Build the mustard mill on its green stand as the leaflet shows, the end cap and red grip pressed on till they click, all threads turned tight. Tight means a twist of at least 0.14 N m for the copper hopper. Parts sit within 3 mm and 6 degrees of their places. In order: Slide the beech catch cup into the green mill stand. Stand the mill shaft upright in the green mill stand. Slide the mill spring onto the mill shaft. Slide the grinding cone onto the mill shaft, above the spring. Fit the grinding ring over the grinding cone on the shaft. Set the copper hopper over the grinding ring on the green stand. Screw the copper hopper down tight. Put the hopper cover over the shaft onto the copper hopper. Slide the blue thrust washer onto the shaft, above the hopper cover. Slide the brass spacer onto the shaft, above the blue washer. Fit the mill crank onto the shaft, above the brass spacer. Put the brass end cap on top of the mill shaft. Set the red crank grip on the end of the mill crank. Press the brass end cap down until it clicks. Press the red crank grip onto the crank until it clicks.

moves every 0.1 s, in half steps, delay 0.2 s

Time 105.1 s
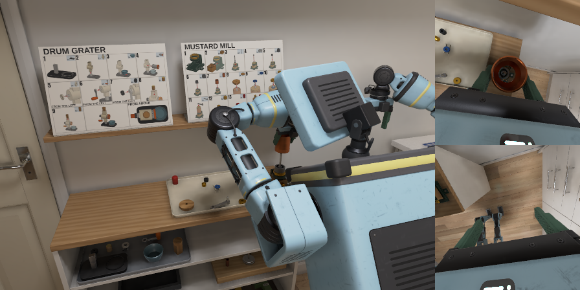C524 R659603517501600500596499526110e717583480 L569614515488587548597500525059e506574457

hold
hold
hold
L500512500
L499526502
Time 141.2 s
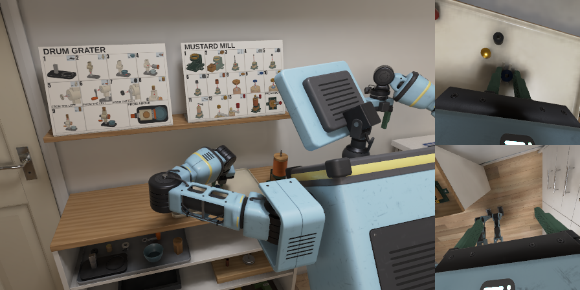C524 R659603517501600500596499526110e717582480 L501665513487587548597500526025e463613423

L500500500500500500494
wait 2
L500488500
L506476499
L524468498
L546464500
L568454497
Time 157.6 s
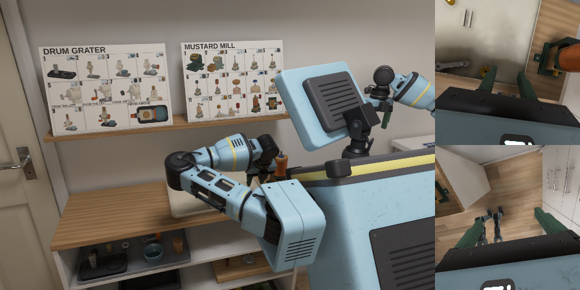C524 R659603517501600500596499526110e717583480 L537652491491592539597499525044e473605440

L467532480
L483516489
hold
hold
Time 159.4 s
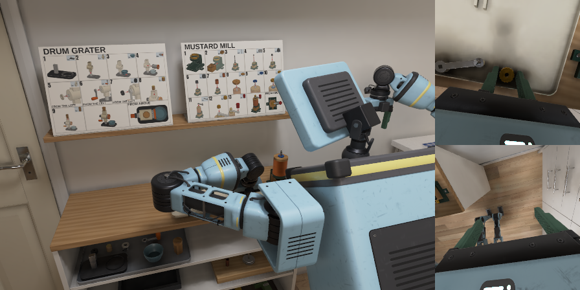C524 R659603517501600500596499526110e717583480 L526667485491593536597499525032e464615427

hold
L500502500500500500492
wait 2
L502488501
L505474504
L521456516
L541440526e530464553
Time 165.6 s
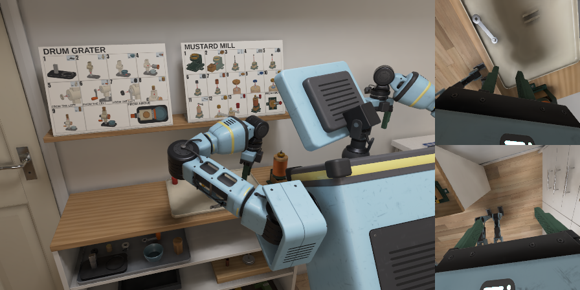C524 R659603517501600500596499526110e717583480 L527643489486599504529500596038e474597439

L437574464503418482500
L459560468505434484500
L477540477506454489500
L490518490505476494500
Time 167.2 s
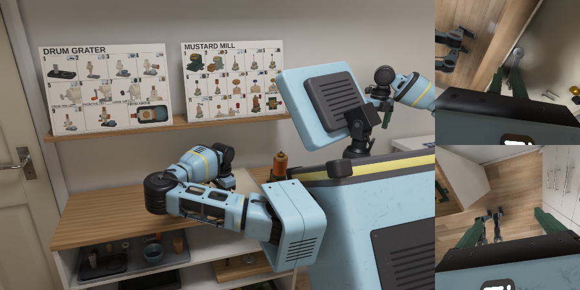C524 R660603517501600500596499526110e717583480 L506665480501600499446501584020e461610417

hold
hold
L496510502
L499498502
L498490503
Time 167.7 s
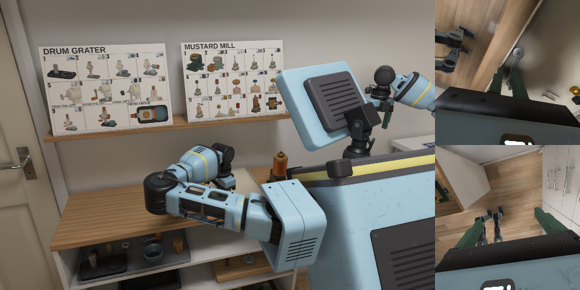C524 R660603517501600500596499526110e717583480 L506665480501600499446501584020e461610417

L495486506
L497486508
L496490509
L495496506
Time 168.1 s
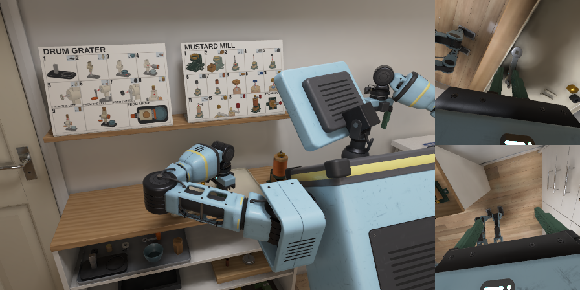C524 R659603517501600500596499526110e717583480 L506663480500600500446501584019e461609417

hold
hold
L496504502
L492510507
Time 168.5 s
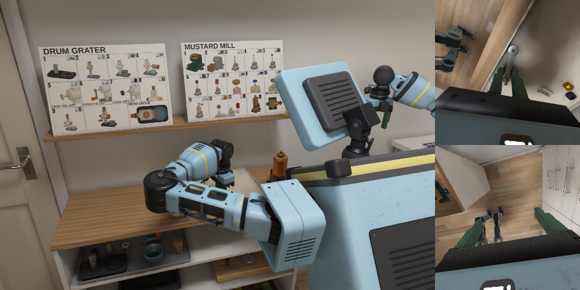C524 R659603517501600500596499526110e717583480 L505662482500600500446500584019e461609418

L494514505
L498516503
L500522500
L500524500
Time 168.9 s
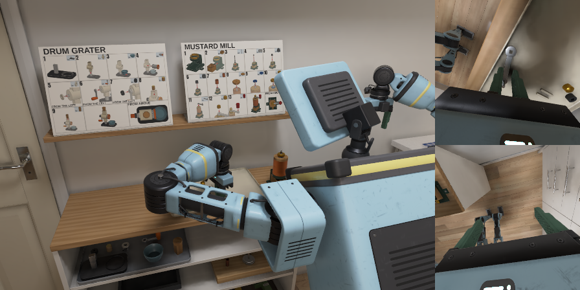C524 R659603517501600500596499526110e717583480 L504664483500600500446500584019e461610418

L500518500
hold
hold
L500502500500500500481
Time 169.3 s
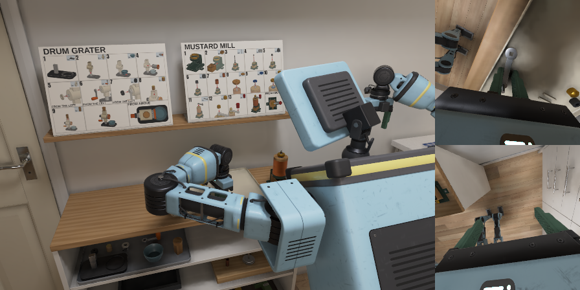C524 R659603517501600500596499526110e717583480 L504668483500600500446500584019e461611418

hold
hold
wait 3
L500486500
L502470501
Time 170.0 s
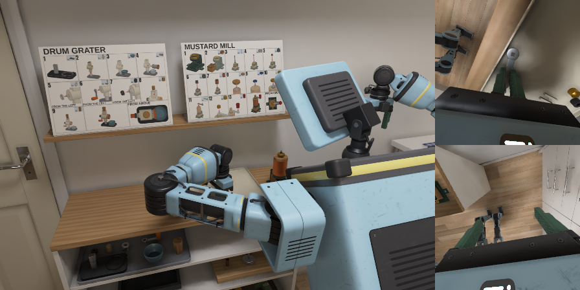C524 R659603517501600500596499526110e717583480 L504668483500600500446500584011e461611418

L514466508
L532470514501502498500
L556464525502504497500
L577452534502506497500
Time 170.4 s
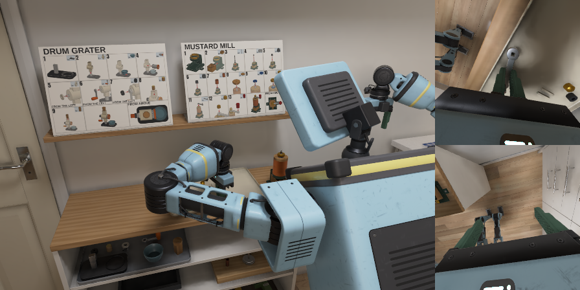C524 R659603517501600500596499526110e717583480 L505663483500600500446500584011e462610419

L588442537504508495500e536464568
L590436536504508495500
L589434532502508494500
L585432530502508494500
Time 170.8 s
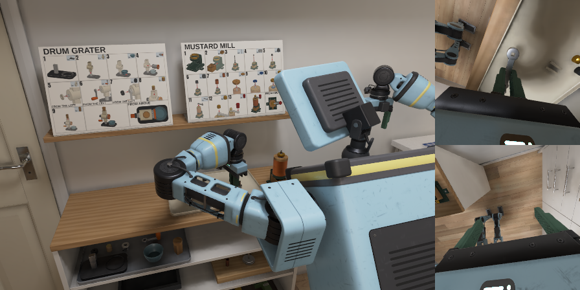C524 R659603517501600500596499526110e717583480 L521653490503600502449500586011e468605431

L583430530502508497500
L585430530501510498500e563456559
L587430531500512500500e573448556
L586434533499512502500
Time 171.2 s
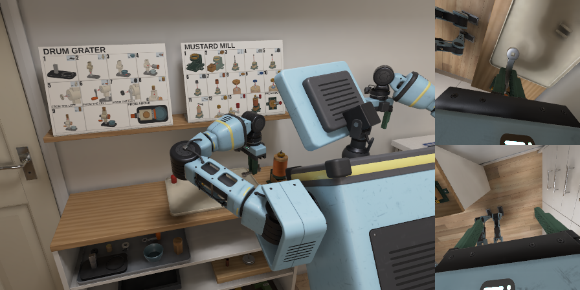C524 R659603517501600500596499526110e717582480 L540637497506600503455500589011e479597446

L586444538499512504500
L587456544498514506500
L588474552498514506500
L583492559498514506500e607484541
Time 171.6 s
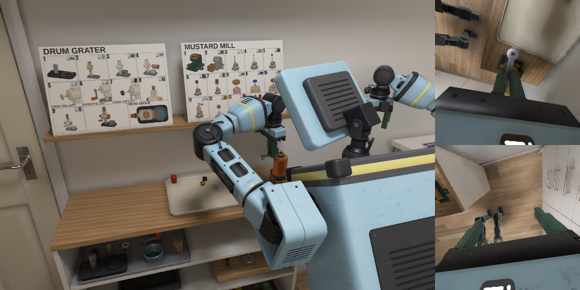C524 R659603517501600500596499526110e717583480 L559623504505600502463500593011e497587458

L562506550501512506500
L540510536502508504500
L517508518
L504502505
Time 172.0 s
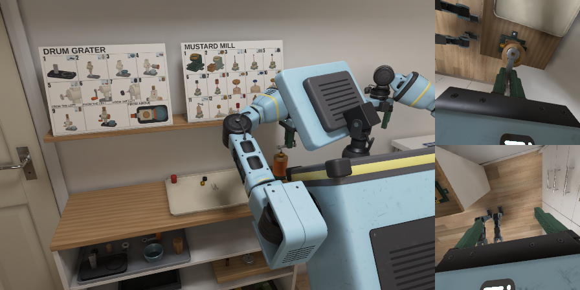C524 R659603517501600500596499526110e717582480 L577620515500600499473501596011e519584467

hold
hold
hold
L500504500
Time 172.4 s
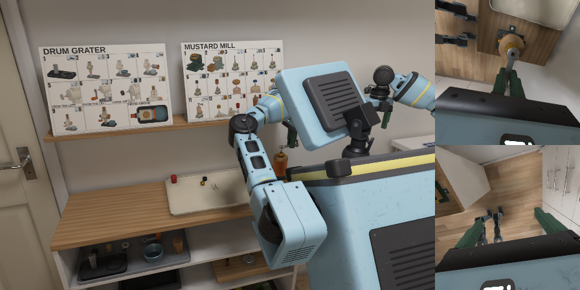C524 R659603517501600500596499526110e717583480 L579621518500600500474500597011e523584468

L499510502
L499516502
L500520500
L498524499
L498522499
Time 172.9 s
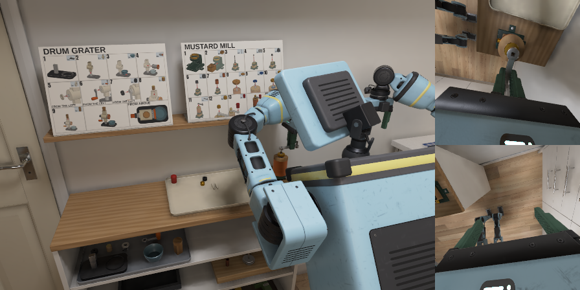C524 R659603517501600500596499526110e717583480 L579623518500600500474500597011e522585469

L500512500
hold
hold
L500504500
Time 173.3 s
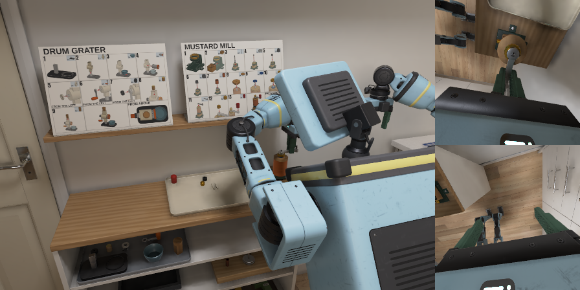C524 R659603517501600500596499526110e717583480 L579627518500600500474500597011e521588469

L500506500
L500506500
hold
hold
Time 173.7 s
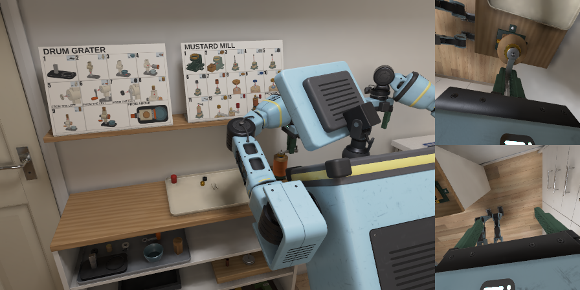C524 R659603517501600500596499526110e717583480 L579628518499600500474500597011e521588469

L500504500500500497522
L500502500
hold
L500498500
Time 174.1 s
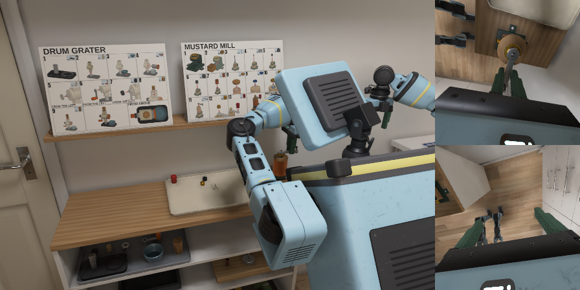C524 R659603517501600500596499526110e717583480 L579628518500600500475500597022e521588469

hold
hold
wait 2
L500480500
L498462499
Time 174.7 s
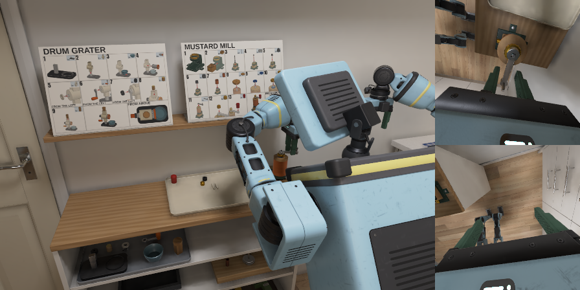C524 R659603517501600500596499526110e717583480 L579628518500600500474500597033e521588469

L491456488
L476460472e473476482
L449480451e436482471
L426504436
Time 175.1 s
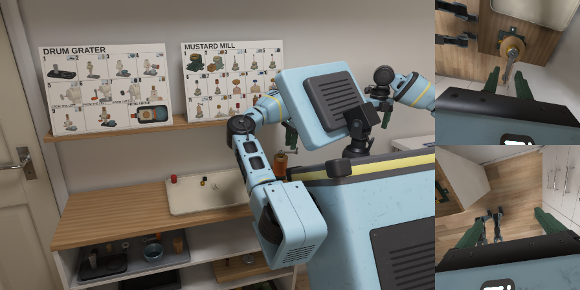C524 R659603517501600500596499526110e717583480 L578620516500600500475500597033e521585468

L411528439
L405544450499502502500
L402552470498512506500e419530458
L400558489496526512500
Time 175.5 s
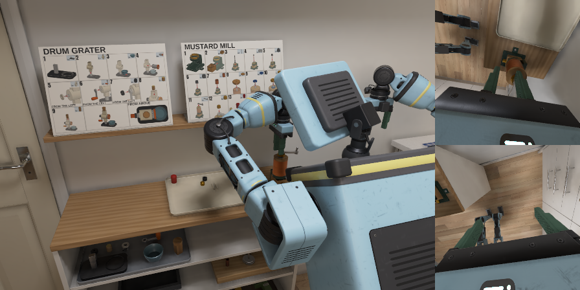C524 R659603517501600500596499526110e717583480 L561622503500600501475500597033e503585461

L397560507496548522500e456514469
L394558520499568532500e466506472
L393552531505580536500e468510473
L394552540510584540500
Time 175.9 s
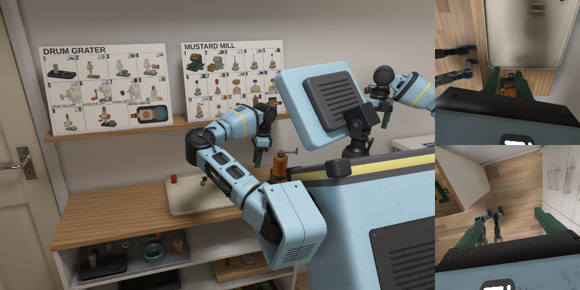C524 R659603517501600500596499526110e717583480 L538635503488599501502499600033e488591452

L396550544515584537500
L400548545517582528500
L402546543517576518500
L402546539513570513500
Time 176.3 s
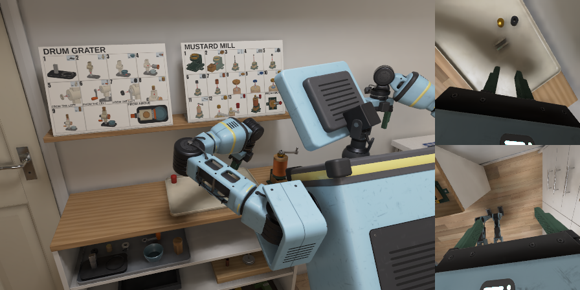C524 R659603517501600500596499526110e717583480 L515647511469592524561500579033e479595445

L403544532510562507500
L406542524506552502500
L423534515504536501500
L448522506503522500500
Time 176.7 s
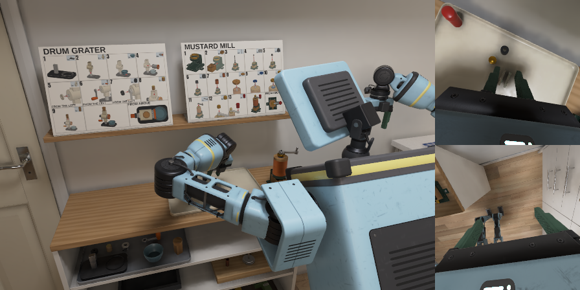C524 R659603517501600500596499526110e717583480 L494657519480587545592501539033e467605430

L475510503
hold
L500500500500500500500
hold
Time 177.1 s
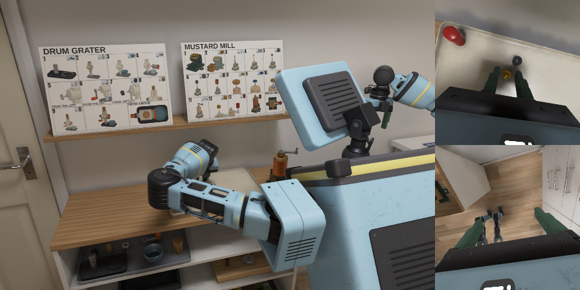C524 R659603517501600500596499526110e717583480 L484661521487587548597500526033e463609422

L500500500
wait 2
L500510503
L501522506
L501526506
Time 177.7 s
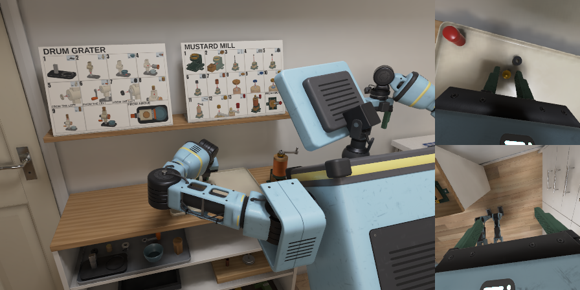C524 R659603517501600500596499526110e717583480 L484661521487587548597500526033e463609422

L500522503
L499514502
hold
L500500500
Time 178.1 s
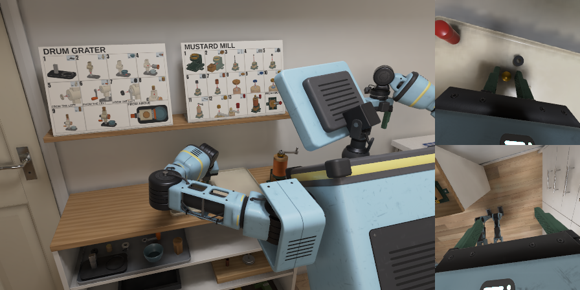C524 R659603517501600500596499526110e717583480 L484666522487587548597500526033e463611423

hold
L500498500500502500467
L500500500
hold
hold
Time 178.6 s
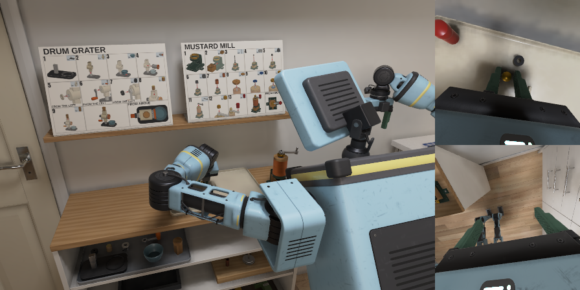C524 R659603517501600500596499526110e717583480 L484666522488587548597500525021e463611423

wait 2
L501490498
L506480499502500501500
L528476496506500502500
L553478493510498503500e500488500
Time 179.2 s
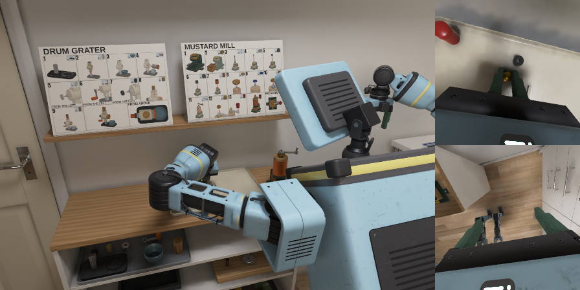C524 R659603517501600500596499526110e717583480 L485665522488587549597500525019e463611423

L576468490512500504500e504480508
L591456486512500504500
L597448486510500503500
L595444487509500502500
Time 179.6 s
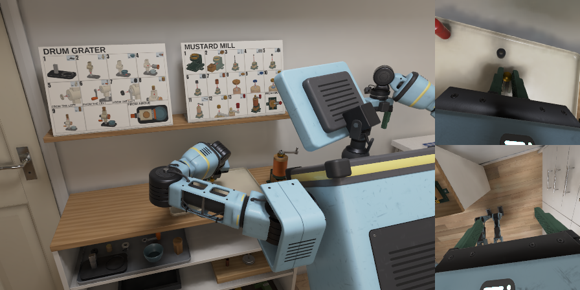C524 R659603517501600500596499526110e717583480 L498658519485582555597500525019e464609424

L590436491507500500500
L589434492504500501500
L588432494
L586430496e544450551
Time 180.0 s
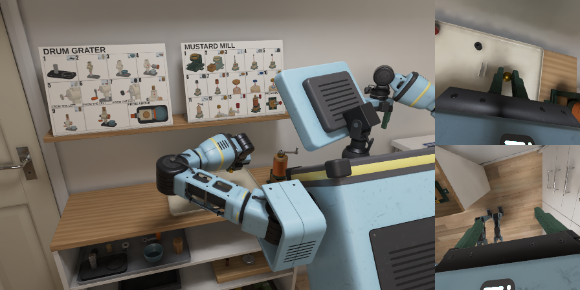C524 R659603517501600500596499526110e717583480 L518645517484578560597500525019e468603431

L586432496498500499500e551444549
L587434498496500499500
L592440502491500498500
L598448504490500497500
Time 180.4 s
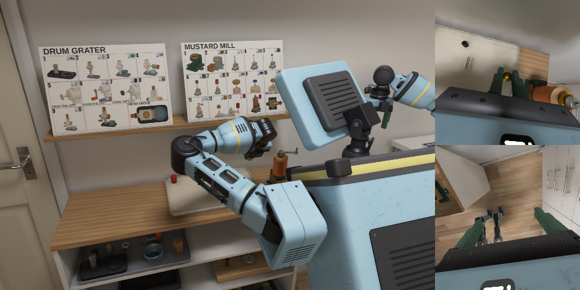C524 R659603517501600500596499526110e717582480 L538630515484579560597500525019e478593442

L600464508488500496500
L597478508488502496500e580472546
L578494507491502496500e564482534
L552504504492500497500e545494524
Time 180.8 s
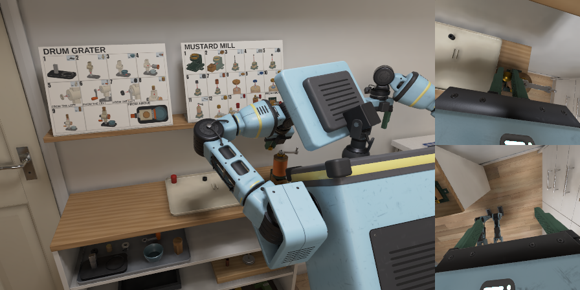C524 R659603517501600500596499526110e717582480 L559620516486584552597500525019e494584455

L526506502
L507502500498500499500
hold
L497500500
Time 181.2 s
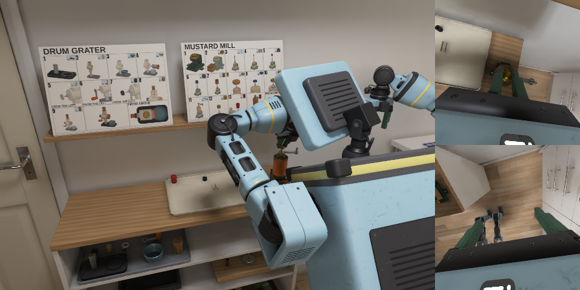C524 R659603517501600500596499526110e717583480 L569620517487586549597500525019e505581460

hold
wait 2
L500506500
L499510502
L499514502
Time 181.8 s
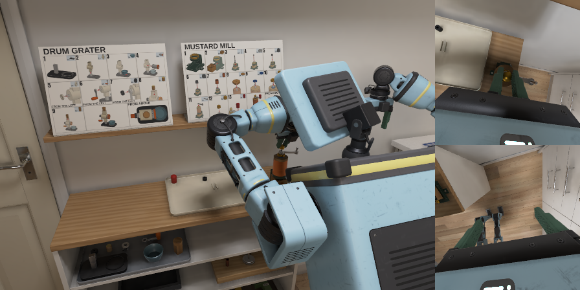C524 R659603517501600500596499526110e717583480 L569620517488587548597500525019e505581460

L500516500
hold
hold
L500504500500502500500
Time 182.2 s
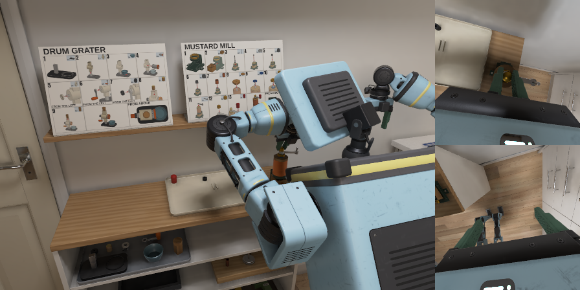C524 R659603517501600500596499526110e717583480 L569623517487587548597500525019e504583461

hold
hold
L500510500
L500516500
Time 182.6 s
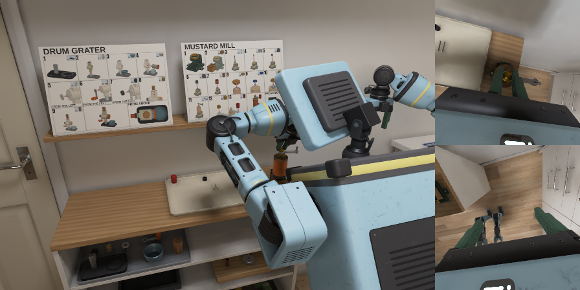C524 R659603517501600500596499526110e717583480 L569623517488586549597500524019e504583461

L500520500
L500524503
L500526503
hold
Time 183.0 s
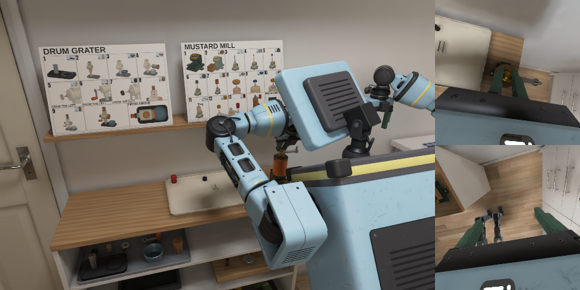C524 R659603517501600500596499526110e717583480 L569624517488586550597500525019e504583461

hold
L500516500
L500508500
L502500501
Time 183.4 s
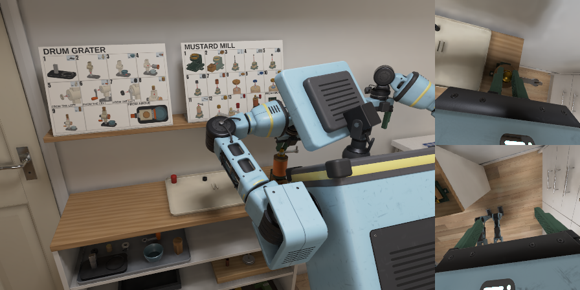C524 R659603517501600500596499526110e717583480 L569624517488586550597499525019e504584461

L502494501
L500492500
hold
hold
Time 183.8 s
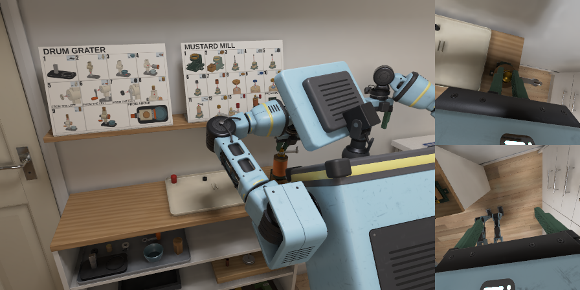C524 R659603517501600500596499526110e717583480 L569624517488587549597500524019e504583461

hold
L500502500
L500506500
L500506500
hold
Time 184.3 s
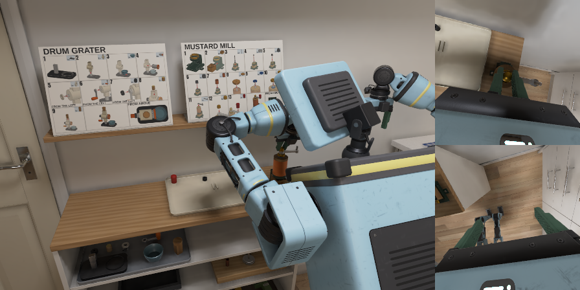C524 R659603517501600500596499526110e717583480 L569624517488587549597500524019e504583461

hold
L500502500500500500523
hold
hold
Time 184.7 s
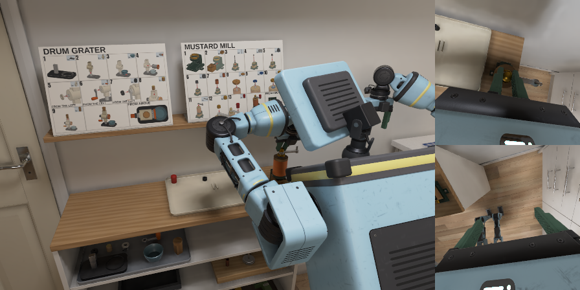C524 R659603517501600500596499526110e717583480 L569624517488586549597500524019e504584461

hold
hold
hold
L503484487
L503470472
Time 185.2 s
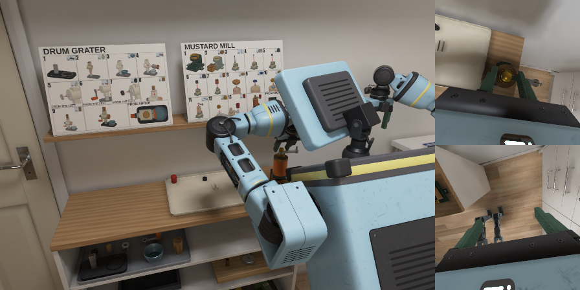C524 R659603517501600500596499526110e717583480 L569624517488586549597500524042e504584461

L489468462e484474478
L467476457
L430494459
L401512465498500499500
